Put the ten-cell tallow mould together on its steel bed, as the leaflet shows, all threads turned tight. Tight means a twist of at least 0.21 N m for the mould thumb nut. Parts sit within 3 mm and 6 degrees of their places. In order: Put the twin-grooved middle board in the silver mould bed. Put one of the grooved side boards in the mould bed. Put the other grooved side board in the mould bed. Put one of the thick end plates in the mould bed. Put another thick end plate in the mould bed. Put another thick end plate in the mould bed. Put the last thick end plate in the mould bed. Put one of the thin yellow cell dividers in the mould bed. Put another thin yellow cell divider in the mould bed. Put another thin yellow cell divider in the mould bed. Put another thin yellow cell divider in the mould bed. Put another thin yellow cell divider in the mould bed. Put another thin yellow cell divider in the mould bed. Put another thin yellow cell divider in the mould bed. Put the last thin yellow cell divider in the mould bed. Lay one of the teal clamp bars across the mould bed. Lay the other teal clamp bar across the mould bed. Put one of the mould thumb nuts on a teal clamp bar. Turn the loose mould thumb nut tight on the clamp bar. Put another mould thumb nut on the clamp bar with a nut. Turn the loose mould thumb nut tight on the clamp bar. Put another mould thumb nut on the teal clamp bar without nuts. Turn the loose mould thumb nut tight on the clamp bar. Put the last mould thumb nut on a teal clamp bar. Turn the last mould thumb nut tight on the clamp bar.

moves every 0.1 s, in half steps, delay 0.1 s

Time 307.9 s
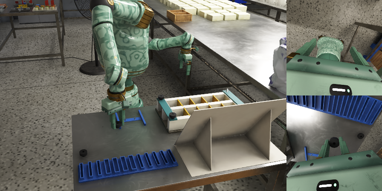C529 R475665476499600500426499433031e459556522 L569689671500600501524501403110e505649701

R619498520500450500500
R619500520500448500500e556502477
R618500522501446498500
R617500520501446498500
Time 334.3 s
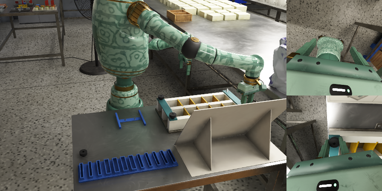C529 R621675530500600500407500463030e551604536 L569689671500600501524501403110e505649701

R498500499500602500500
R498500499500602500500
R498500499500604500500
R498500499500604500500
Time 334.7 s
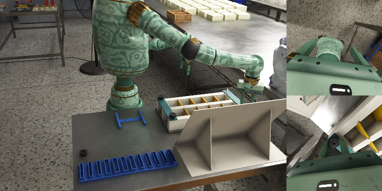C529 R621675530500600500408500540030e551605536 L569689671500600501524501403110e505649701

R498500499500604500500
R498500499500604500500e498514506
R498500499500604500500
R498500499500600500500
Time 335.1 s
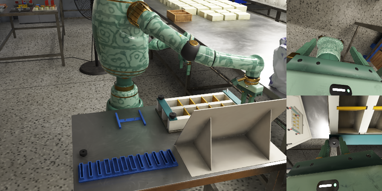C529 R621675530500600500465500594030e551607537 L569689671500600501524501403110e505649701

R498500499500580500500
R498500499500556500500
R498500499500530500500
R498500499500510500500
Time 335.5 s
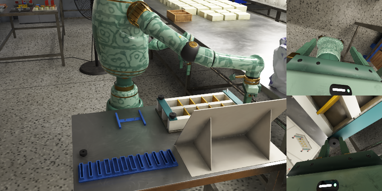C529 R621675530500600500519500598030e551608538 L569689671500600501524501403110e505649701

hold
hold
R498498499500476500512
R498498499500450500500
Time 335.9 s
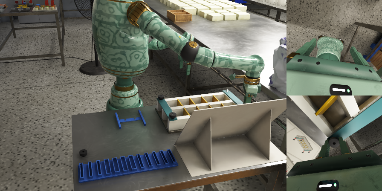C529 R621675530500600500519500598030e551609538 L569689671500600501524501403110e505649701

R498498499500426500500
R500498503500406500500
R500498503500398500500
R499498502500396500500
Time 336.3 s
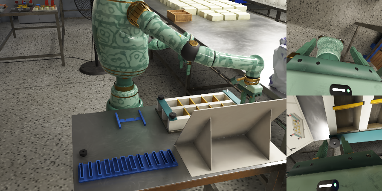C529 R621675529500600499459500591042e551607537 L569689671500600501524501403110e505649701

R498498499500396500500
R499498502500396500500
R499498502500398500500
R500498500500398500500
